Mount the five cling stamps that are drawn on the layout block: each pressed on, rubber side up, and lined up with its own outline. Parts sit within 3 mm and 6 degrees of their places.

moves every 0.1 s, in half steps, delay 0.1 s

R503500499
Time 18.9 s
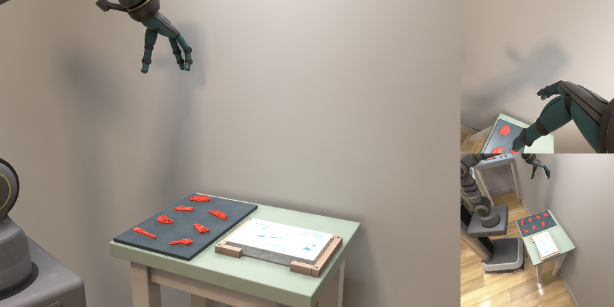C516 R468524500500600500572500569081t513490603i518589604m503590605e404495419

B498496500
B493486500
B486472500
B480459499
R502498494 B475450499
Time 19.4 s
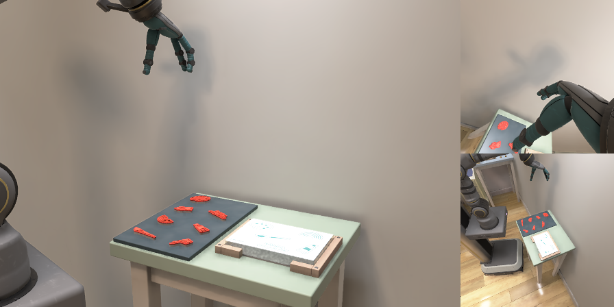C516 R472524487500600500572500569081t513490603i518589604m503590605e408495409

B473445499
B473445499
B475449499
B479457500
B485469500
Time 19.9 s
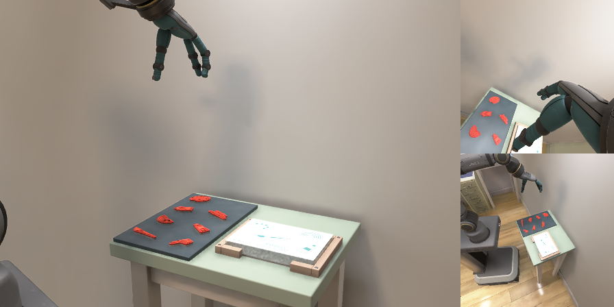C516 R480524461500600500572500569081t513490603i518589604m503590605e416495381

B492483500
hold
hold
hold
hold
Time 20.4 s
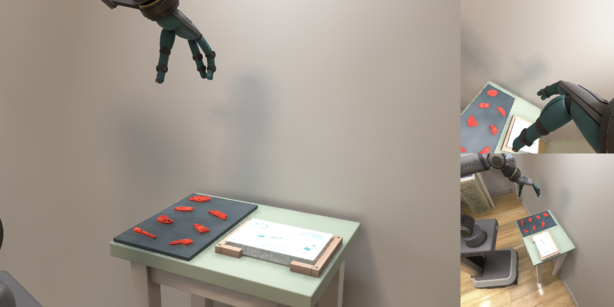C516 R482524457500600500572500569081t513490603i518589604m503590605e418495377

hold
R503502499
R502512501e500512500
R502524501e500526500
R500540500e500542500
R500554500e500552500
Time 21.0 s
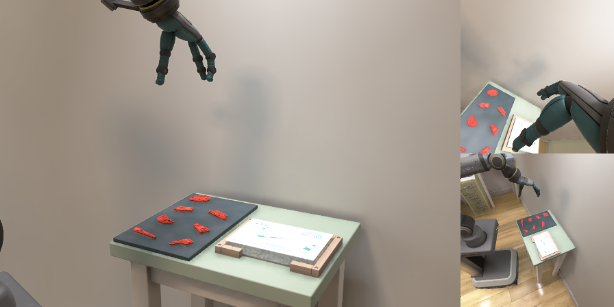C516 R482526457500600500572500569081t513490603i518589604m503590605e418498377

R501568498e498558499
R503570499e498560499
R503568499e498560499
R503562499e500560500
R503562499e500560500
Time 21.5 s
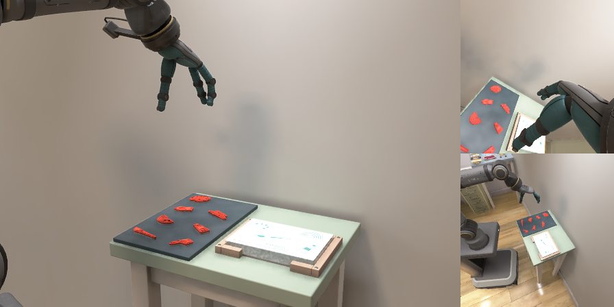C516 R482540457500600500572500569081t513490603i518589604m503590605e418509376

R503562499e500560500
R500560500e500560500
R500558500e500560500
R500558500e500560500
R503560499e500560500
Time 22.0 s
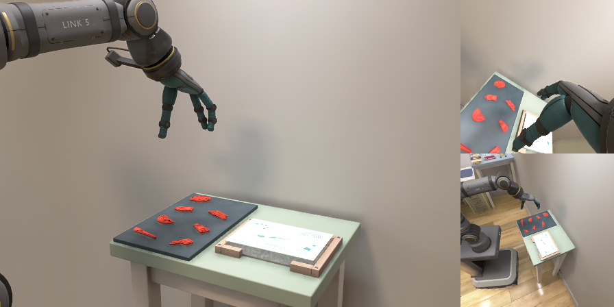C516 R482550457500600500572500569081t513490603i518589604m503590605e418520376

R503560499e500560500
R503558499e500560500
R502558501e500560500
R500558500e500560500
R500558500e500560500
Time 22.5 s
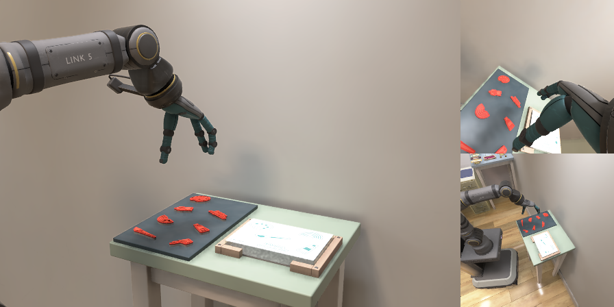C516 R482562457500600500572500569081t513490603i518589604m503590605e418531376

R501556498e500560500
R503548499e502560501
R503536499e503550502
R502522501
hold
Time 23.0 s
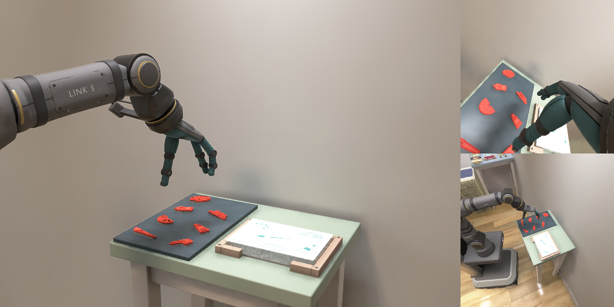C516 R482570457500600500572500569081t513490603i518589604m503590605e418541377

hold
hold
hold
Rm500499500
Ri498500500m500487500
Ri497500500m500460488
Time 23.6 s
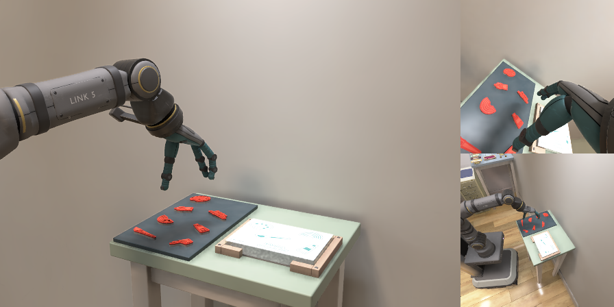C516 R482571457500600500572500569081t513490603i518589604m503587605e418542377

Ri496500500m501453471
Ri496500500m502462460
Ri498500500m502482467
hold
Rm500499494
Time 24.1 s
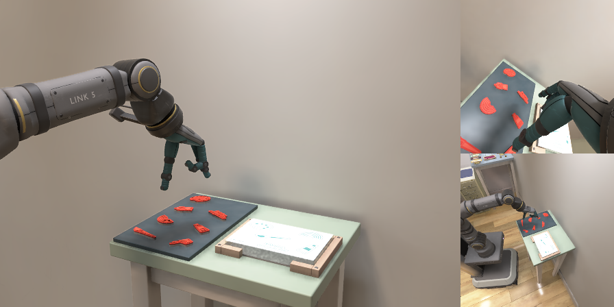C516 R482571457500600500572500569061t513489603i513588604m505537564e418542377

hold
R504502498500502500500t500505501i500495501
R507506497500504500500t500509500i500489498
R513520495500510500500t500512496i500489496
R523538491500518500500t500513489i500488488
R529558489500524500500t500512487i500490488
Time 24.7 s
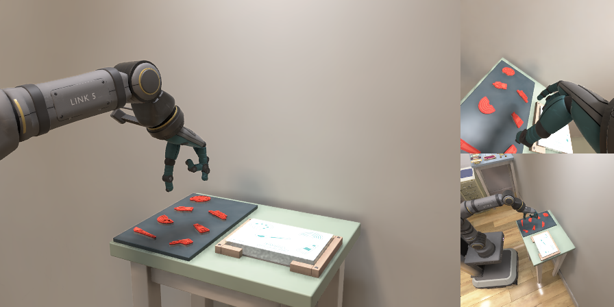C516 R484574456500600500576500565038t513505598i513573598m505537563e418542377

R535574485500528500500t500510490i500490491
R533578486500528500500t501511494i501490496
R527570489500522500500t501510498i501491499
R517552492500516500500t500504499i501494499m500500499
R509532497t499500500i500499500
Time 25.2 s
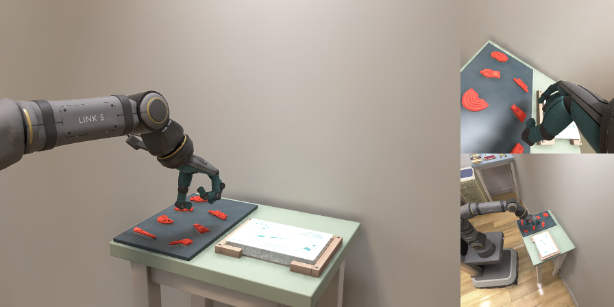C516 R488586454500600500584500554019t514517591i514560591m505537563e418542377

Rt500501500i500499500
R503506499t500501500
Rt501503500
Rt501506498i501493498m500500499
Rt501502500i500500501m500500501
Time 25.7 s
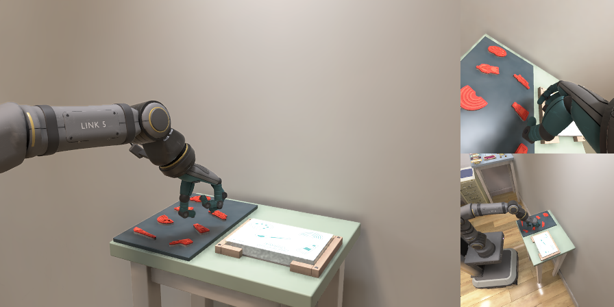C516 R489588454500600500585500552016t514519590i514559591m505537562e418542377

Rt500504499i500496499m500499500
Rt500498501i500503501m500500501
Ri500502500
hold
hold
hold
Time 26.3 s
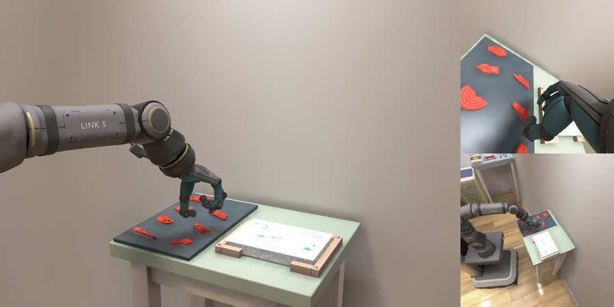C516 R489588454500600500585500552016t514519591i514559591m505537563e418542377

R503510499502498501500
R503522499
R503532499
R503536499
R503536499
R503532499
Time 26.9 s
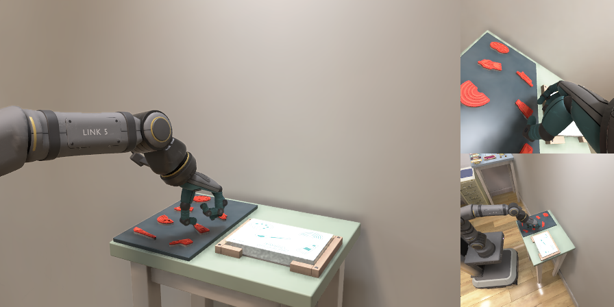C516 R489593454500600501585500553016t514519591i514559591m505537563e418542377

R502526501
R500522500
hold
hold
hold
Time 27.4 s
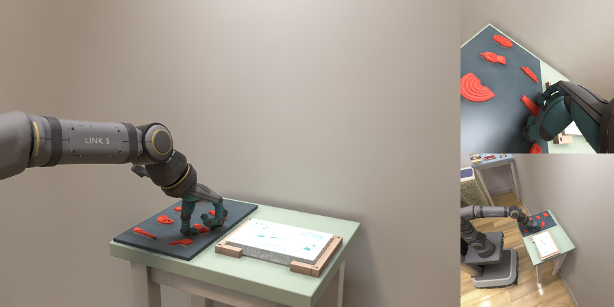C516 R489597454500600501585500553016t514519591i514559591m505537563e419542378

hold
R503502499
R503504499
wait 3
R502500501i499501501
R503498499
R503496499
hold
hold
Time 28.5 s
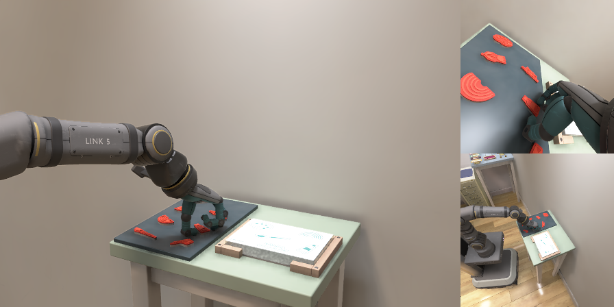C516 R489597454500600501585500553017t514519591i514560592m505537563e419542378

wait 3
Rt500503500i500497500
Rt501505500i501495500
Ri501495500
Rt500503500i501494500
Rt500502500i501494500
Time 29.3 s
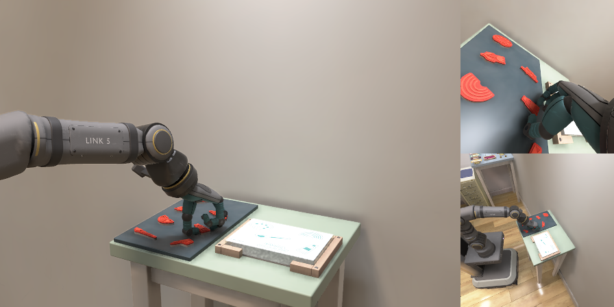C516 R489597454500600501585500553011t515523591i515556592m505537563e419542378

hold
Rt500502500i500500499
R500500500t500499500i500498499
Rt500501499i500495498m500500499
Rt500503498i501493497m500500497
Rt500505498i501492497
Rt500506498m500500497
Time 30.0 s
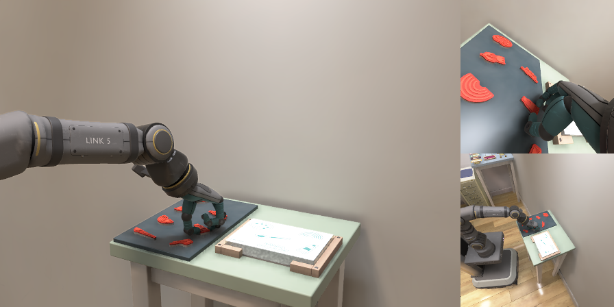C516 R489597454500600501585500553008t515524590i515552592m505537561e419542378

Ri501492497m500500497
hold
Rm500500497
hold
hold
R500500500487498494500m500500498
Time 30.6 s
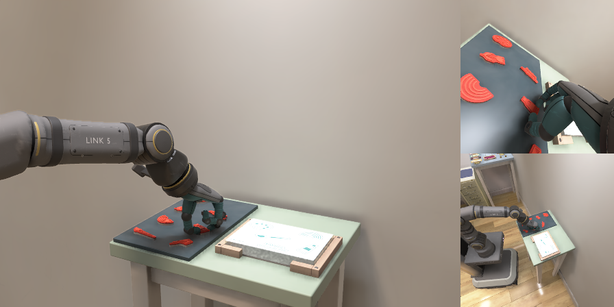C516 R489597454500600501585500553008t514524591i515552592m505537556e419542378

R499498502476498486500
R498496503466500479500
R499494504464500475500m500501498
R499492504469500479500
R499488504477500484500
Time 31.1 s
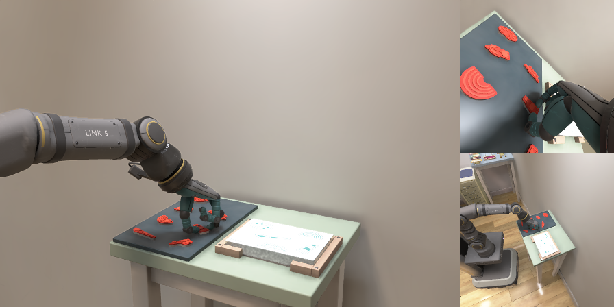C516 R489596454511598482585500553008t515524591i515552592m505538553e420542381

R499484504493500496500
R499478504512500508500
R498476503526500518500
R498474503536500522500
R499476504534500521500
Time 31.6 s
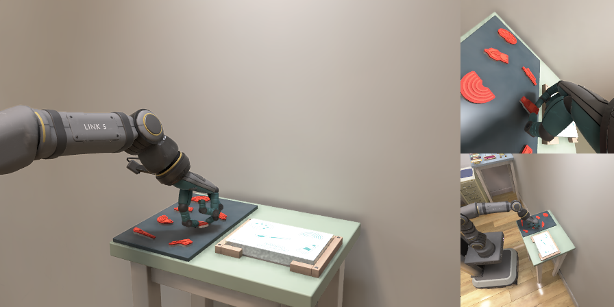C516 R489593455507599488585500553008t514524591i515552592m505538553e420542380

R501482503529500517500
hold
R502494501
hold
hold
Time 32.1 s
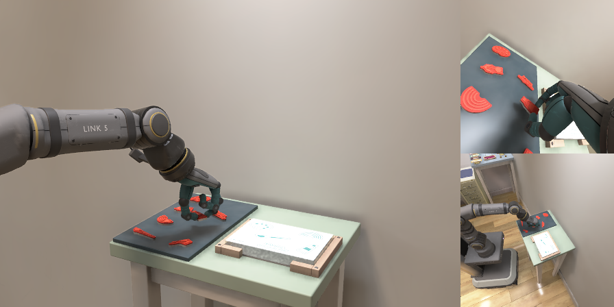C516 R488590456500600500585500553008t514524591i515552592m505538553e419542378

hold
R508492496500506500500
R517484490500514500500
R533478479500530500500
R550474469500546500500
R568476457500562500500
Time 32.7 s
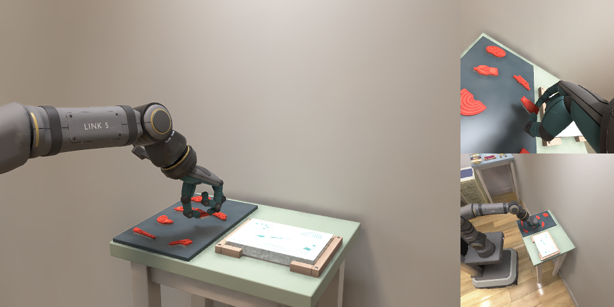C516 R491588454500600500589500546008t514524591i515552592m505538553e420542379

R584476448500576500500
R593480442500584500500
R598486438500590500500
R600494438500592500500
R601500436499592497500
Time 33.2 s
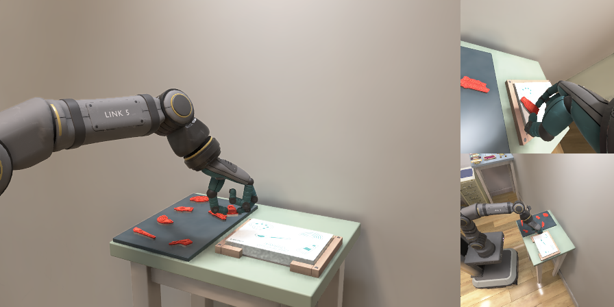C516 R506584444499600501600501498008t514524591i515552592m505538553e428543386

R601506436498592499500
R599510436498590499500
R590512442498584499500
R578516449498572499500
R560516461498556499500
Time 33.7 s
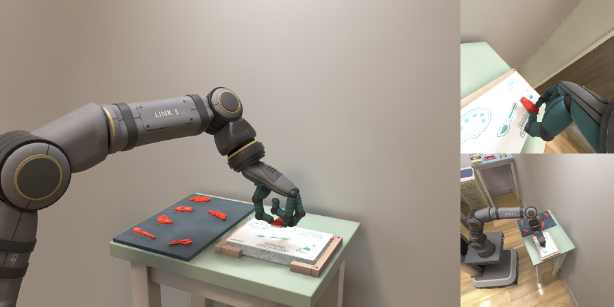C516 R524585433500600501583501444008t514524591i515552592m505538553e443549396

R543514471498540499500
R525510485
R513506492
hold
hold
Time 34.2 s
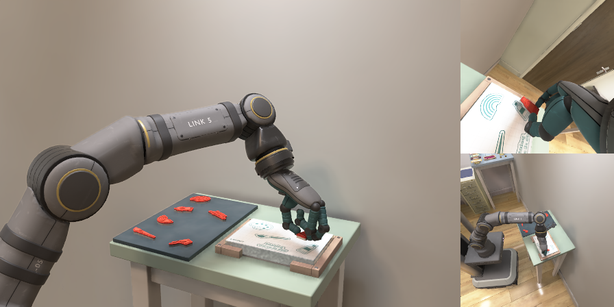C516 R531588429500600500569500427008t514524591i515552592m505538553e449554400

hold
hold
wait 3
R499512502
R499522502502502501500
R499528502
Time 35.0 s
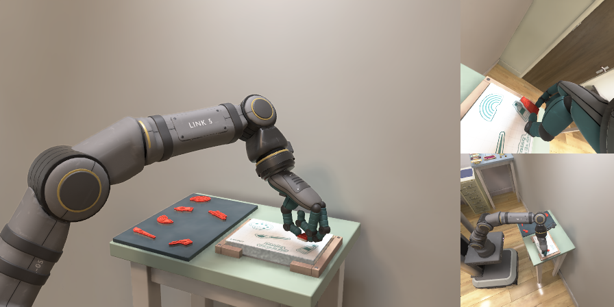C516 R531590429500600500568500427008t514524591i515552592m505538553e448553400

R502526501
R502522501
R500516500
R500510500
hold
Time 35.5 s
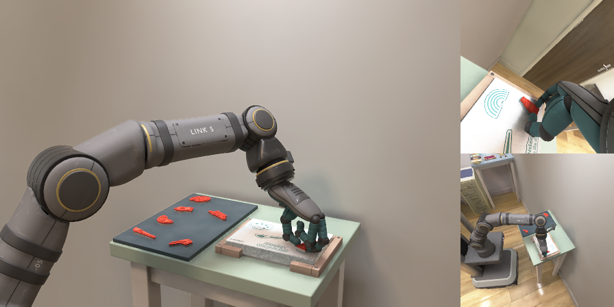C516 R531593429500600501568501426008t514524591i515552592m505538553e448553400

hold
hold
Rt500504498i501494497
R501502498t500501499i500498499
R501500498t500499500i500501500
R501496498t500498500
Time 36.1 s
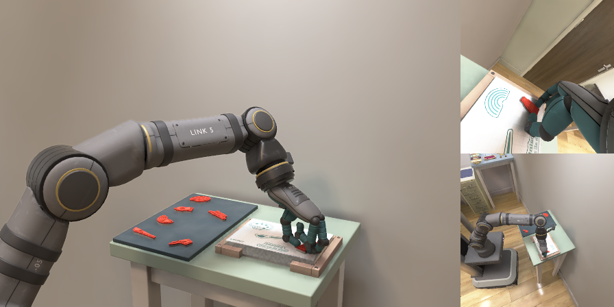C516 R531593429500600501568501427008t515524591i515552592m505538553e448553400

R500488500t500497500i500502500
R500482500t500497501i500503500
R500482500t499497500i499504500
Rt500499500i500504500m500499504
Rt500501499i500503499m500500505
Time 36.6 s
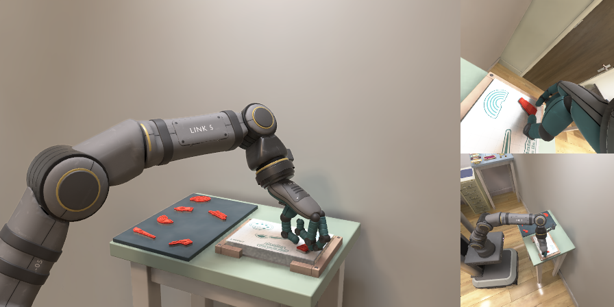C516 R531591429500600501568501427014t514520591i514556593m505538553e448553400

Ri500501499m500500505
Rm500500505
Rm500499504
Rt500503500i500497500m500499504
R502498501t500505500i500495500
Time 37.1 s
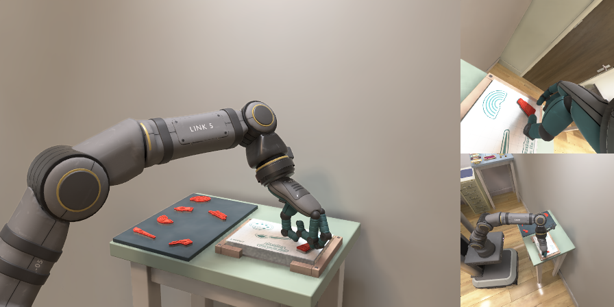C516 R531591429500600501568501427013t514521590i514557592m505537561e448553400

R503498502
R503496502i501495500
R505496503i501495500
Rt500501500i500495500
R504500505t500502500i500495500
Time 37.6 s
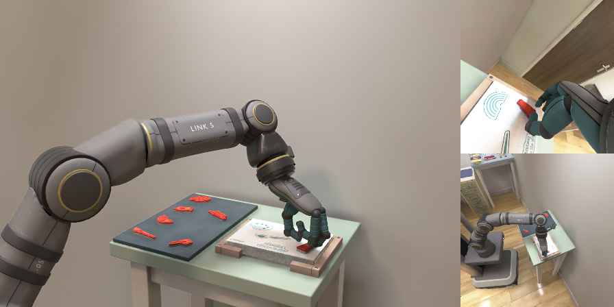C516 R532590429500600501568501426005t514526590i515550592m505536562e449554401

R502502504t500502500i500495500
R502506504t500503500i501495499
R503512502t500504500i501495499
R502518501t500504500
R502526501t500504500
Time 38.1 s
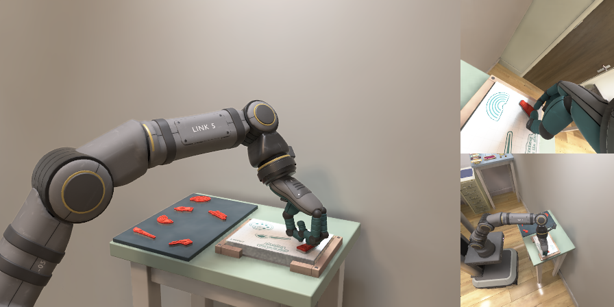C516 R532592430500600501568501427000t514531591i516543591m505536562e449554401

R500528500t500504500
R500526500500500500500t500504500
hold
Rt500503501
hold
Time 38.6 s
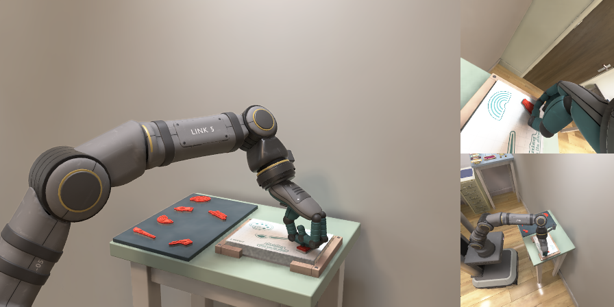C516 R532593430501600501568500427000t514534589i516543590m505536562e449554401

hold
R502502501
R503486502
R512486511i499502502
R522490517t502506496i501494497m500500499
R520500516t503514490i503486490m500500497
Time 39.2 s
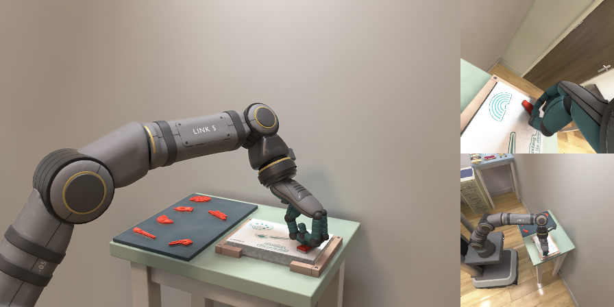C516 R533591431500600501568500427000t514535591i516544592m505536562e451556402

R514514512t504519485i504481485
R507522504m500500497
R503526502t504518486m500500497
R502524501
R502524501m500500497
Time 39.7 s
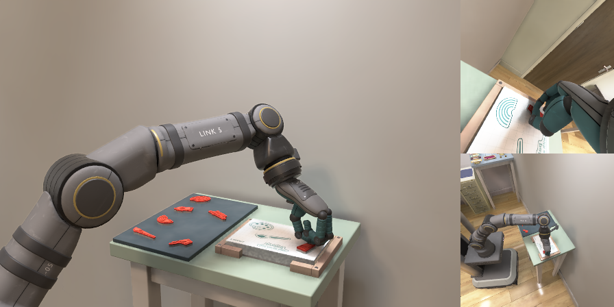C516 R535593432501600501568500426000t514535590i516542591m505537558e452557403

Rt504519487i504483487
Rm500500497
hold
Rm500500498
R502520501t504518488i504484488
R502504501t502509494i502493494m500500501
R501486503t499492502i498512501m500500504
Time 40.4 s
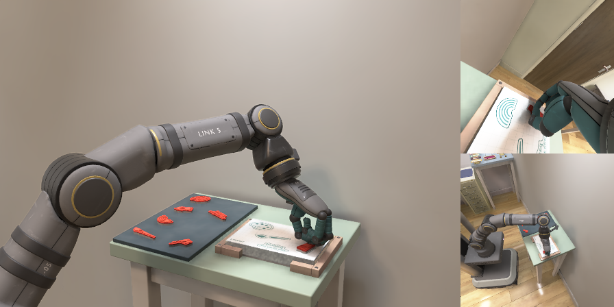C516 R535593432501600501568500427000t514535589i516543590m505537554e452557403

R496476509499496502500t498477503i497523502m500500507
R487468520500492500500t498474502i497526502m500500506
R469466539500484500500m500500504
R451470561500474500500t500490499m500500503
R433472585500464500500
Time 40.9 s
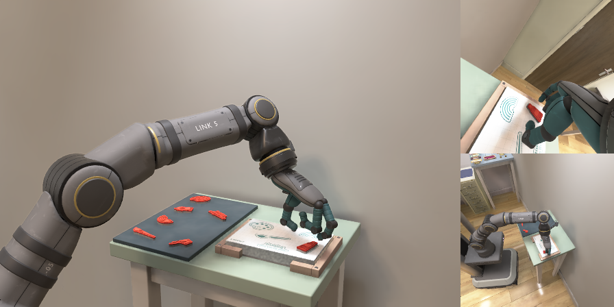C516 R530588439501600501574500433031t512510591i513569592m505536562e451557404

R418476604500456500500
R409480617500452500500
R403486622500450500500
R401490624499448502500
R401496624499448502500
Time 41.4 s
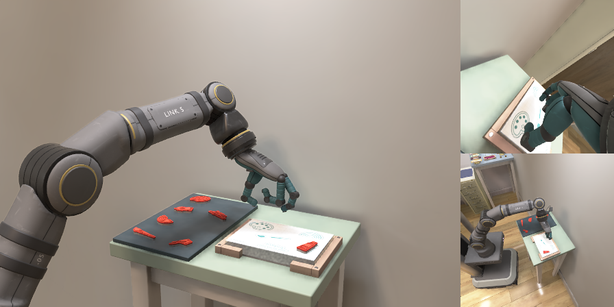C516 R515584458501600500589500455032t513509591i513569592m505536563e443554406

R401502624502448501500
R401510624502448501500
R401516624502448501500
R403522622502448501500
R409524612500452500500
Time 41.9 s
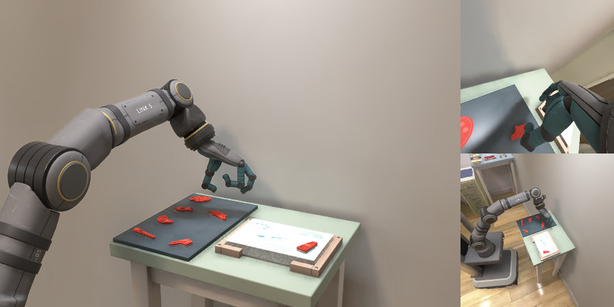C516 R497586481500600500599500488032t513509591i513569592m505536563e438555412

R421526599500458500500
R440526575500468500500
R459526554502478501500e500514517
R477518530502486501500
hold
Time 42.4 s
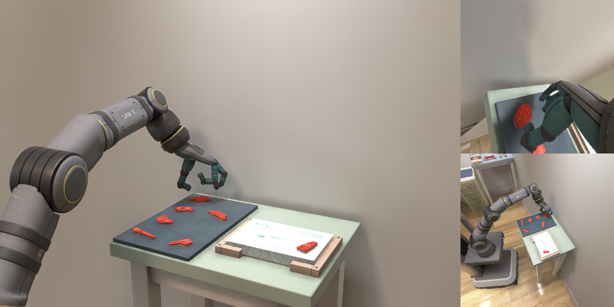C516 R485591496500600500600500509032t513509591i513569592m505536563e436558417

hold
hold
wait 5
R501510498500498500500
R501520498
R502528497498496499500
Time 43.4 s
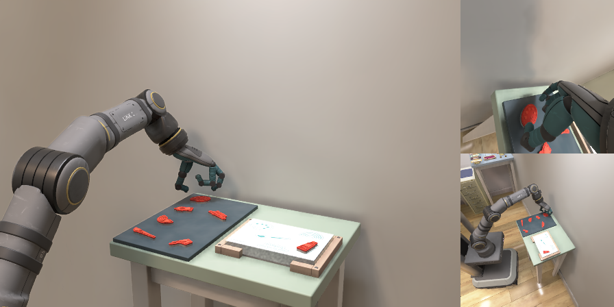C516 R485592496500600501599500510032t513509591i513569592m505536563e437558416

R502528497
R501524498
R501518498
hold
hold
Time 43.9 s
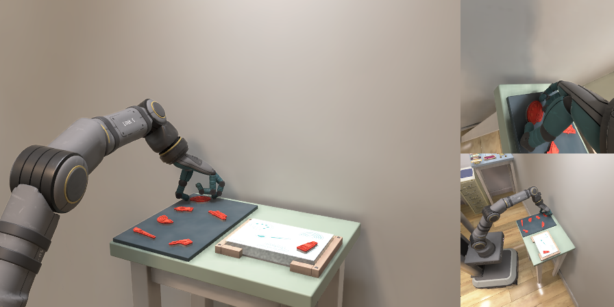C516 R485597496500600500599500512032t513509591i513569592m505536563e436557415

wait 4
Rt500504499i500496499
hold
Ri500495500
Ri500499500
Rt500503500i500497500m500500498
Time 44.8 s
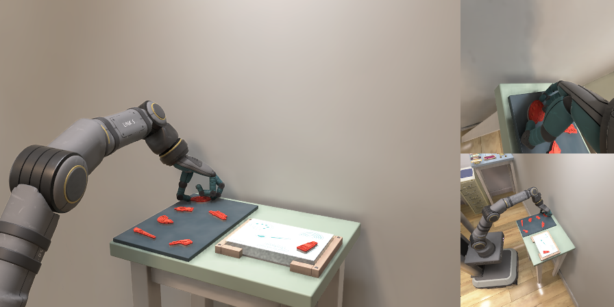C516 R485597496500600500599500512027t513512591i513567591m505536563e436557415

Rm500500497
Rt500504500
Ri500496499m500500497
Rm500500497
hold
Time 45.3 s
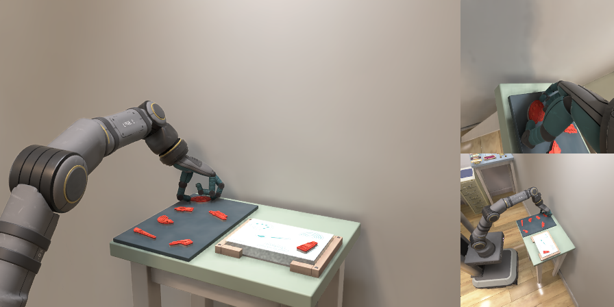C516 R485597496500600500599500512026t513513591i513566591m505536558e436557415

hold
Rm500500498
R501496498
hold
R502494497
R502494494
hold
